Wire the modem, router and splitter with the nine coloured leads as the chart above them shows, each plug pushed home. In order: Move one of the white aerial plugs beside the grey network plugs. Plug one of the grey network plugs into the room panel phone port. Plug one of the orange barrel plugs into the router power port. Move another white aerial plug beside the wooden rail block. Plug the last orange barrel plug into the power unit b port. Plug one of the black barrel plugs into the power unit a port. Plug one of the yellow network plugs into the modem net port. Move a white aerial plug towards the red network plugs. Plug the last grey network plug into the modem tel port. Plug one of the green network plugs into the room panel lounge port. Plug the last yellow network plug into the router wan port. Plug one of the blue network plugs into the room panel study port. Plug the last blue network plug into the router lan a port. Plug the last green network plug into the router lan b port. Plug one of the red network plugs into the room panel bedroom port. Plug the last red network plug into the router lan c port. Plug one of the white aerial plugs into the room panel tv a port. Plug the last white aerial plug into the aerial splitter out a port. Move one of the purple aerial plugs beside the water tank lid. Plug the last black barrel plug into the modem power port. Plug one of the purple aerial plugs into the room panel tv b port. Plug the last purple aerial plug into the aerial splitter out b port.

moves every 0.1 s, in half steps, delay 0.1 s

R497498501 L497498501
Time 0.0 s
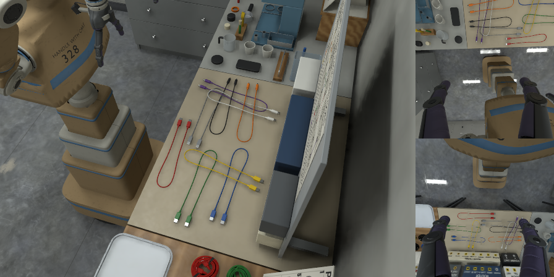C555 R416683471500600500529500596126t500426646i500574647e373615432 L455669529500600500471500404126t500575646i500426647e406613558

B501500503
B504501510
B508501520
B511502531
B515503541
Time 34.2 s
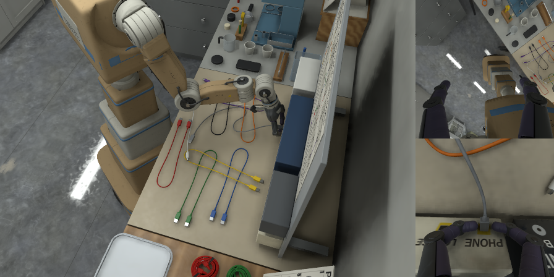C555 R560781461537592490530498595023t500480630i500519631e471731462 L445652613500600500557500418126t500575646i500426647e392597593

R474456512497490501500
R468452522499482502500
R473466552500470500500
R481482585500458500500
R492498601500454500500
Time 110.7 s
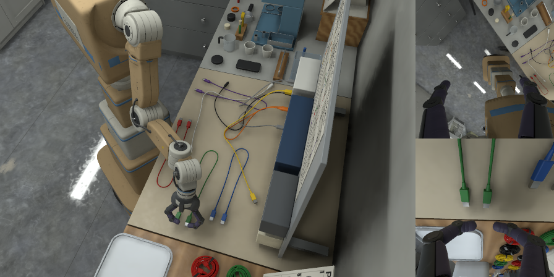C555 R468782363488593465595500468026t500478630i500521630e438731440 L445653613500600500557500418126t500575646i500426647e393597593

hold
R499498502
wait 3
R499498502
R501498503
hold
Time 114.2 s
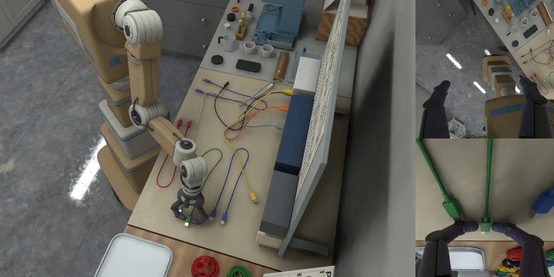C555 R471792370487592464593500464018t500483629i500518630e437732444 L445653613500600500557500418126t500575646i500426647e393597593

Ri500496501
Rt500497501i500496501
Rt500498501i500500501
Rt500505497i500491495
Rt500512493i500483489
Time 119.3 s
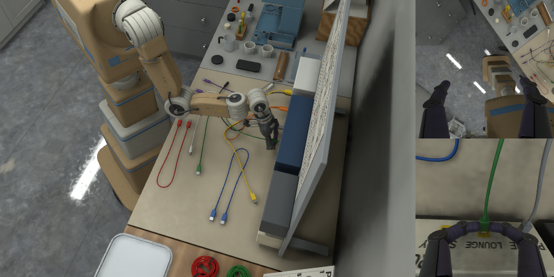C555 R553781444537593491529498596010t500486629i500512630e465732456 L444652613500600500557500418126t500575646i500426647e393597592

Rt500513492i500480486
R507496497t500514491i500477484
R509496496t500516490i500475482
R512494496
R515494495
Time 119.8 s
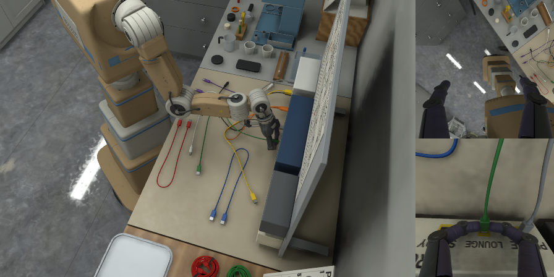C555 R554782444536593491529498596010t500486629i500513630e466732456 L444653613500600500557500418126t500575646i500426647e393597592

R519494493
R515496495
R515494495
hold
hold
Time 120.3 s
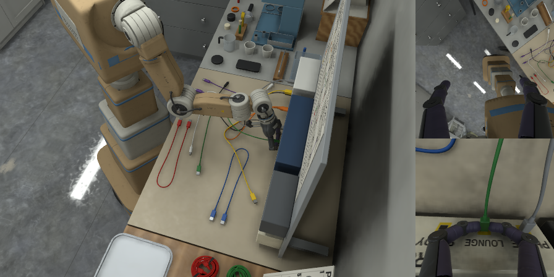C555 R555782444536593491529499596010t500486629i500513630e468731455 L444653613500600500557500418126t500575646i500426647e393597592

R507496497
R498498499500500500500t500512493i500480488
Rt500504498i500492497
R498498499t500499500i500501500
Rt500497500i500503500
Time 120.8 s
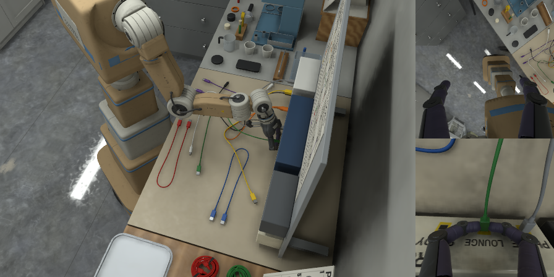C555 R555782444536593490529499596010t500486629i500513630e467732455 L445653613500600500557500418126t500575646i500426647e393597592

Rt500495500i500505500
hold
Rt500498500
Ri500502500
R493494503t500499501
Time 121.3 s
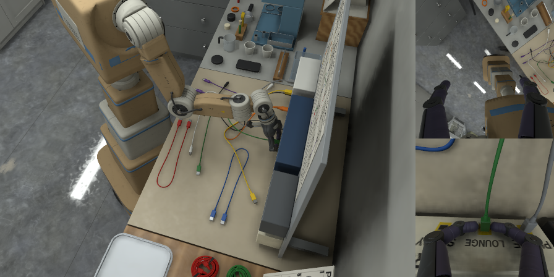C555 R556782443536593491529499596020t500481629i500517630e467732455 L445652613500600500557500418126t500575646i500426647e393597592

R482486506i500501501
R466476510497500501500t500497501i500503501
R448472515497502501500
R434476520498506499500
R411472528499510497500
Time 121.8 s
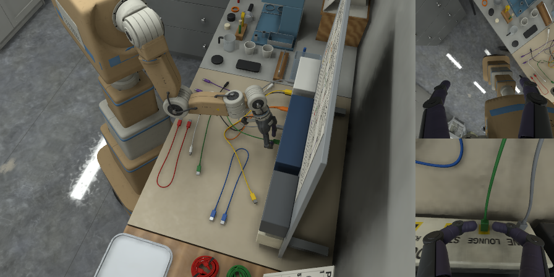C555 R549778445536593489529500596025t500479630i500520631e462733457 L445652613500600500557500418126t500575646i500426647e393597593

R397464531499512497500
R392450528499514495500
R401434520496518491500
R425416504494522487500
R448406482492526483500
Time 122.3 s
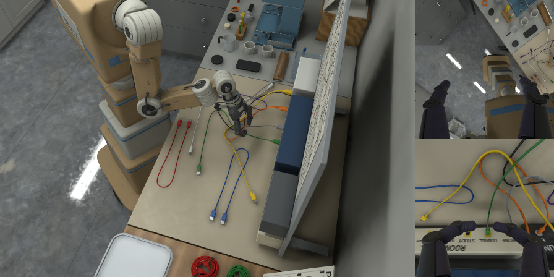C555 R524767452539590483540500591026t500478630i500521631e438735457 L444653613500600500557500418126t500575646i500426647e393597592

R471420445492524486500
R486442412494522491500
R494468391498518496500
R500488381500514500500
R503504376501512503500
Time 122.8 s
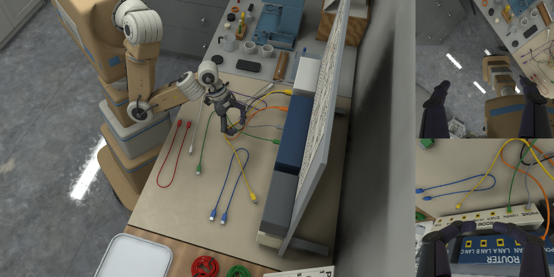C555 R517749435544585470558499582027t500478630i500521631e433734454 L445653613500600500557500418126t500575646i500426647e393597592

R507514373500510504500
R509524377501510505500
R513532379501512505500
R519550392500516504500
R526568411500518504500
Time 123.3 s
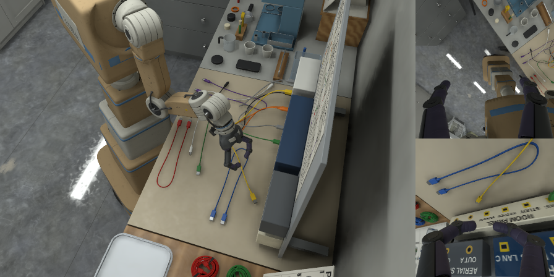C555 R519755403537588470565499576027t500478630i500521631e451735458 L445653613500600500557500418126t500575646i500426647e393597593

R536588445499522502500
R540596477498524499500
R530586493497526498500
R518566497495526497500
R507538500497518498500
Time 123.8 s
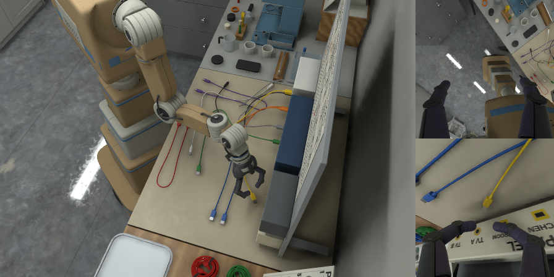C555 R528778390529589464578500562027t500478630i500521631e457733451 L445653613500600500557500418126t500575646i500426647e393597593

R500512500497510498500
hold
hold
hold
R495514501500504500500
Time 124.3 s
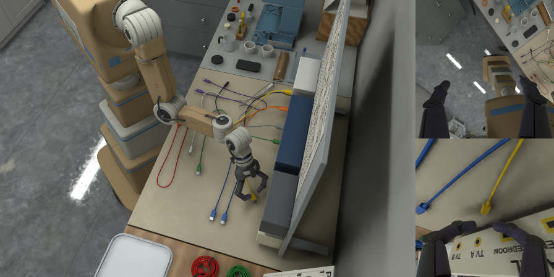C555 R529783390526587459584500555027t500478630i500521631e457733450 L445652613500600500557500418126t500575646i500426647e393597593

R493530503501506498500
R493534503501506498500
R496528502t500507500i500495500
R499522502
R499516502i500495500
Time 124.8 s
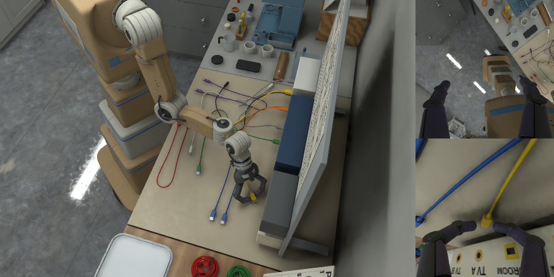C555 R529790390525588459586500552024t500479630i500520631e458733451 L445653613500600500557500418126t500575646i500426647e393597593

R497508501t500503500i500495500
Ri500495500
Rt500497501i500500501
Rt500503498i500491496
Rt500510494i500482489
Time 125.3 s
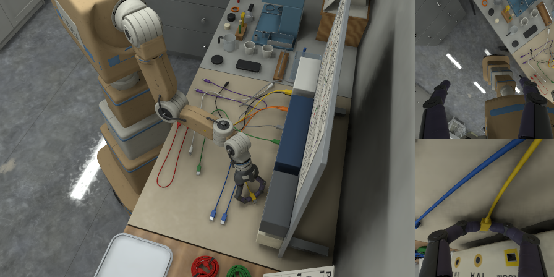C555 R529792390526587459586499552013t500485629i500515630e458733451 L445653613500600500557500418126t500575646i500426647e393597592

Rt500515491i500476484
Ri500478485
R496502502t500516491i500476485
R496482502500498500500
R496456502500494500500i500476484
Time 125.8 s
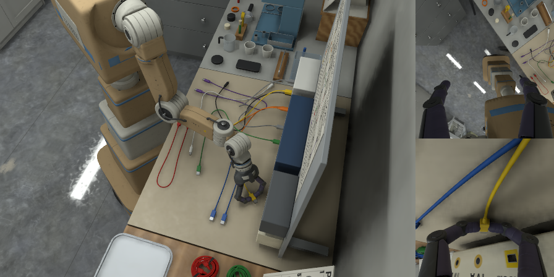C555 R529792390525587459586499552010t500486628i500512629e458733451 L445653613500600500557500418126t500575646i500426647e393597592

R493420500502486501500t500515491i500478485
R485396505503480502500t500515490i500477484
R476388520505480503500t500516489i500476482
R472396539505484503500
R479400553502486501500
